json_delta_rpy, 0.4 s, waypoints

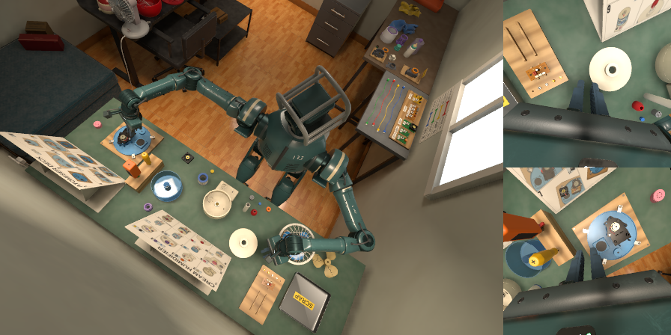R 378 -636 221, 24 -9 -97, -34 -94 0, 13. L 477 180 141, 26 -23 -94, -63 -78 1, 13. Base. Camera 680 -11 1273, -42 -7 -91, -52 83 18

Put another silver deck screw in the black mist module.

{"right": {"position": {"x": 41.7, "y": 135.6, "z": 31.3}, "rotation": {"roll": -5.8, "pitch": -16.8, "yaw": 13.0}}, "left": {"position": {"x": 36.2, "y": 114.0, "z": -62.9}, "rotation": {"roll": 12.4, "pitch": 13.9, "yaw": -8.9}}}
